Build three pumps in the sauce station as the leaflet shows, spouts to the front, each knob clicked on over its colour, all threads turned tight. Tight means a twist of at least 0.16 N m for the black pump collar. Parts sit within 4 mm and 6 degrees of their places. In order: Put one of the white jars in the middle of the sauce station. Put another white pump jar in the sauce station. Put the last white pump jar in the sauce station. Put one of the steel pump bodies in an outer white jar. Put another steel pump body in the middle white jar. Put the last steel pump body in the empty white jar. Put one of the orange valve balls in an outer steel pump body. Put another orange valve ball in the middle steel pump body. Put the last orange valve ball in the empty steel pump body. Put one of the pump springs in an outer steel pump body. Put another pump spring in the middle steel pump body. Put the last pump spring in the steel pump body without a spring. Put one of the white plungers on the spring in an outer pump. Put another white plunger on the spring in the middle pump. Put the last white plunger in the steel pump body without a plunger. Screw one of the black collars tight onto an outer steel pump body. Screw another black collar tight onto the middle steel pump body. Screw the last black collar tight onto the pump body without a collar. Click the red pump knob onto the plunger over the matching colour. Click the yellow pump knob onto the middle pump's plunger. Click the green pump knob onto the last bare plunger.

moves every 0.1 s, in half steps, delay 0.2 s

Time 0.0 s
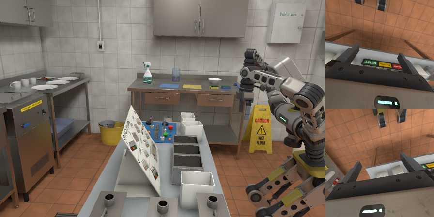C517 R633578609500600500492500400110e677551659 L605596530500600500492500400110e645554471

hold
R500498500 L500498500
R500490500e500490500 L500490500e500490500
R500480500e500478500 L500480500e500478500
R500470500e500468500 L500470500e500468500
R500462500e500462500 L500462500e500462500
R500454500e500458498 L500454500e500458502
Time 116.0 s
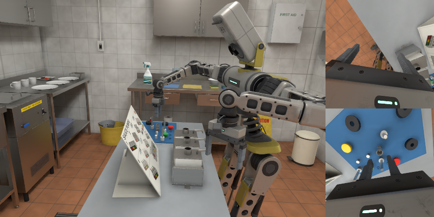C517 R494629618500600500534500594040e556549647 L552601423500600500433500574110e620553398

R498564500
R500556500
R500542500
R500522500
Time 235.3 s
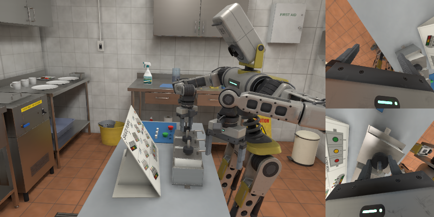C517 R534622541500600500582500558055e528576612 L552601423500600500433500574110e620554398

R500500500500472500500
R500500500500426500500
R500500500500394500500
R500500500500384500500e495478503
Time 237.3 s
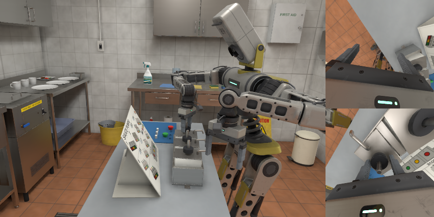C517 R534622541500600500452500413053e525563613 L552601423500600500433500574110e620554398

R500500500500382500500
R500500500500382500500
R500500500500408500487
R500500500500456500500
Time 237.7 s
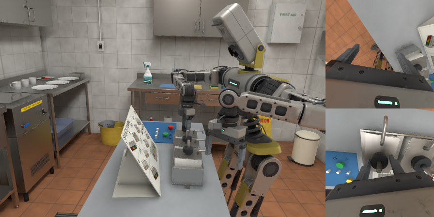C517 R534622541500600500537500407053e525561613 L552601423500600500433500574110e620554398

hold
hold
R500500500500526500493e500496498
R500500500500574500504
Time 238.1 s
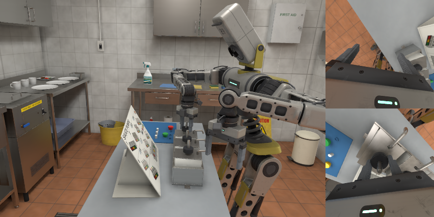C517 R534622541500600500572499431045e525560613 L552601423500600500433500574110e620554398

R500500500502606500500
R500500500500616500500
R500500500500618500500
R500500500500620500500
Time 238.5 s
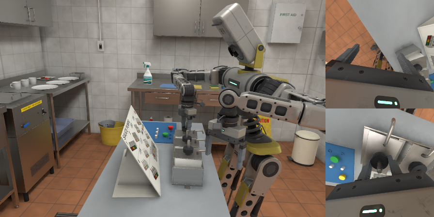C517 R534622541500600500533500406045e525561613 L552601423500600500433500574110e620554398

R500500498500618500500e500506500
R500500498500618498500
R500500500500618498500
R500500500500618500500
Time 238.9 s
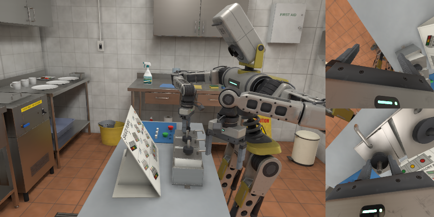C517 R534622541500600500447500415045e525563613 L552601423500600500433500574110e620554398

R500500500500618500500
R500500500500618498500
R500500500500618498500
R500500500500620498500e502506500
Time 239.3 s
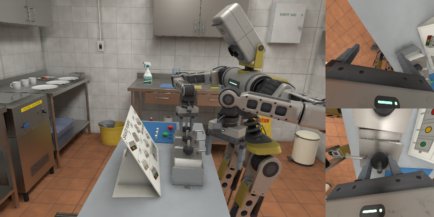C517 R534622541500600500401500487045e526566613 L552601423500600500433500574110e620554398

R500500500500620498500
R500500500500618498500
R500500500500618500500
R500500500500618500500
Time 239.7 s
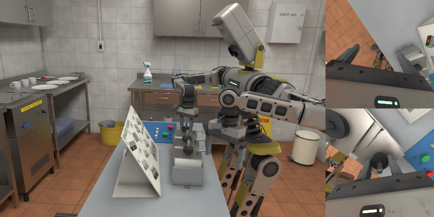C517 R534622541500600500428500570045e526569613 L552601423500600500433500574110e620554398

R498500500500618500500
R498500500500618500500
R498500500498618500500
R500500500498618500500e506514501
